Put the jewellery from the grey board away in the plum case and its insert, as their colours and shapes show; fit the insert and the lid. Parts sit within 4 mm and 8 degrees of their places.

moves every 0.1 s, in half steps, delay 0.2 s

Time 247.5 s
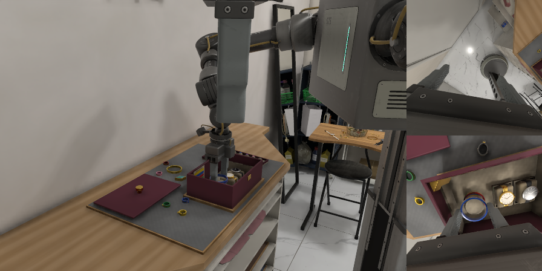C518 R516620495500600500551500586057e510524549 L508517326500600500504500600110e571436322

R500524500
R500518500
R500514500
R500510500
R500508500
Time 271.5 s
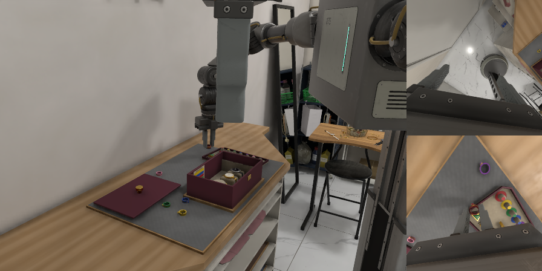C518 R515624585500600500585500552021e560513603 L508517326500600500504500600110e571436322

R522514513
hold
R498504501
R500500500501500502500
hold
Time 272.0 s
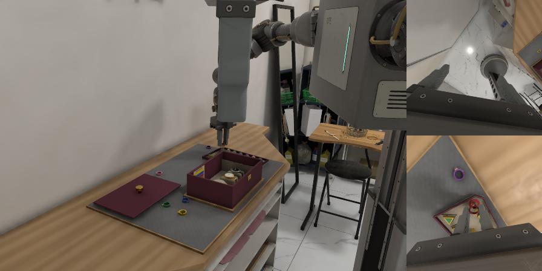C518 R524626590501600500579500561021e565513605 L508517326500600500504500600110e571436322

hold
hold
hold
hold
hold
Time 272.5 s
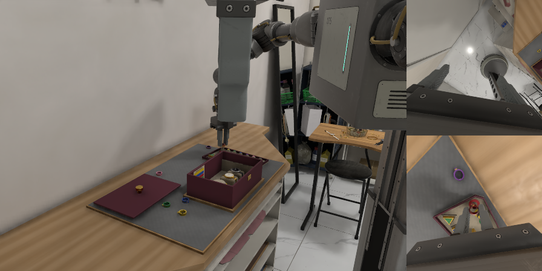C518 R525626590500600500579500561021e565513605 L508517326500600500504500600110e571436322

R500514500
R500528500
R500528500
R500518500
R498510501
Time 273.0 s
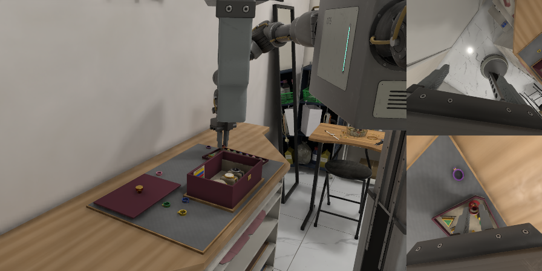C518 R524630590500600500579500561021e563515604 L508517326500600500504500600110e571436322

R500508500
R500508500
R500506500
hold
R500500500
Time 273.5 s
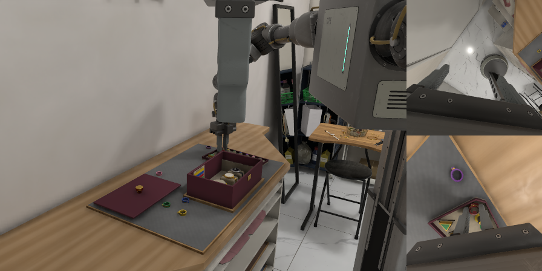C518 R524633590500600500579500561021e562516604 L508517326500600500504500600110e571436322

hold
hold
R500500500500500500510
R500500500500500500505
hold
hold
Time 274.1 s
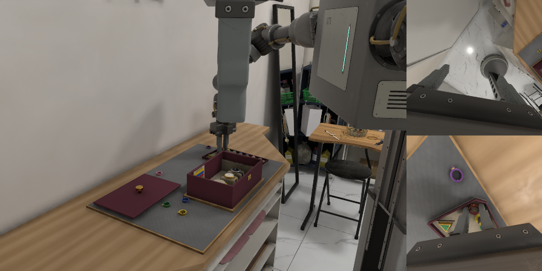C518 R524633590500600500579500561029e562516604 L508517326500600500504500600110e571436322

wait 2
R500496500
R500490500
R498468494
R496442484500498500500
R489418459500496500500
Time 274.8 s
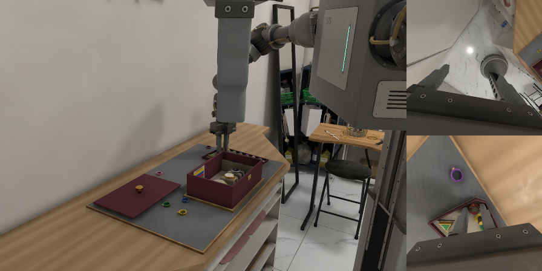C518 R524632590500600500579500561026e563516604 L508517326500600500504500600110e571436322

R481406428499494498500
R469410396499492498500
R464430377499492498500
R459456366502490499500
R459480364500490500500
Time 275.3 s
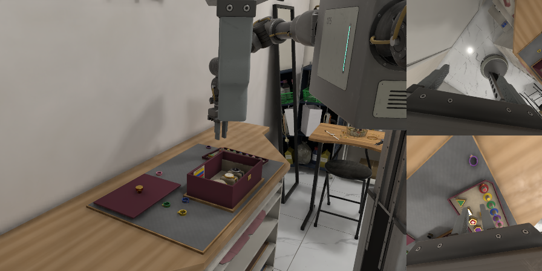C518 R521613577500600500577501564026e563509605 L508517326500600500504500600110e571436322

R460494361499490498500e382506427
R462500362499490498500e382502417
R460500363500490500500
R460500363500490500500
R460500363500490500500
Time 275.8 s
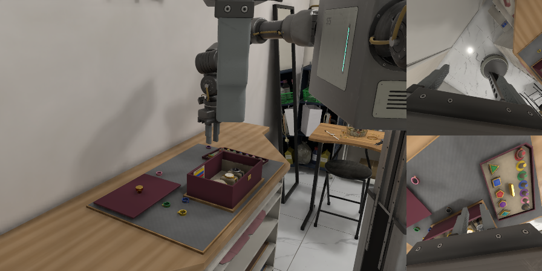C518 R511607543500600500571500570026e536508589 L508517326500600500504500600110e571436322

R460498363498490501500
R461500365498490501500e426508379
R461500365500490500500e433502376
R461502365500490500500e443508368
R460508368500490500500e456514369
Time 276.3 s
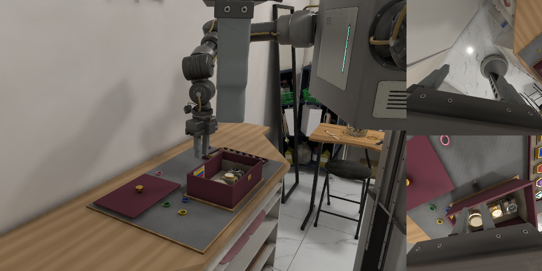C518 R500607505500600500564500577026e510511555 L508517326500600500504500600110e571436322

R461524371498490501500e468522371
R464552379498492501500
R474574403500494500500
R482582436501496502500
R490572468499498503500
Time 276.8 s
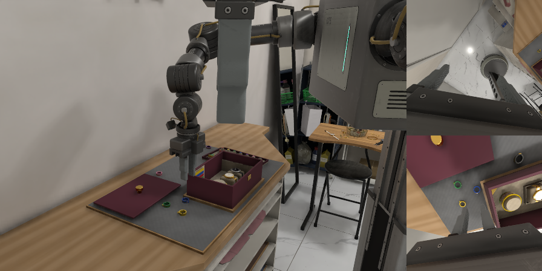C518 R491614473501600500558499581026e503519523 L508517326500600500504500600110e571436322

R495548491
R497524503
hold
R501502502
hold
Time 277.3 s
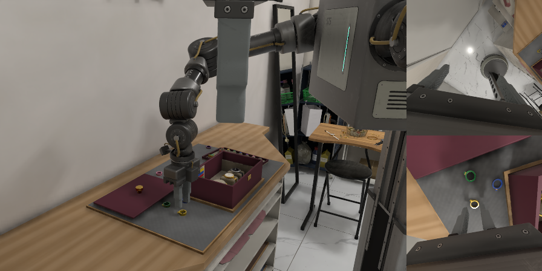C518 R489627466500600500557500582026e504527516 L508517326500600500504500600110e571436322

hold
hold
hold
hold
hold
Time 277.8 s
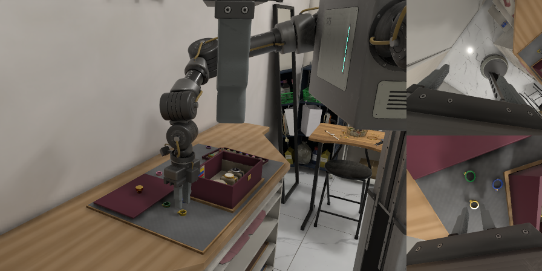C518 R489627466500600500557500582026e504527516 L508517326500600500504500600110e571436322

R500500500500500500510
hold
hold
hold
R500504500
R500508500
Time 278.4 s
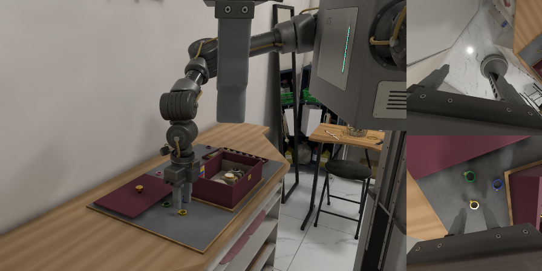C518 R489627466500600500557500582036e504527516 L508517326500600500504500600110e571436322

R502518499
R500528500
R500532500
R500526500
R500514500
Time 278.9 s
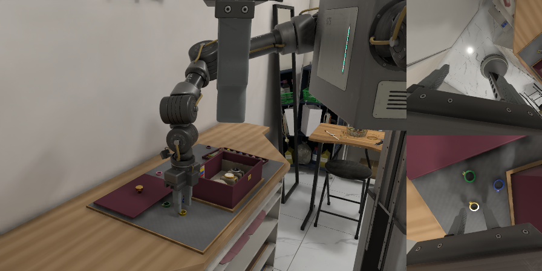C518 R489630466500600500557500582036e505529516 L508517326500600500504500600110e571436322

R500506500
hold
hold
hold
R500498500500502500463
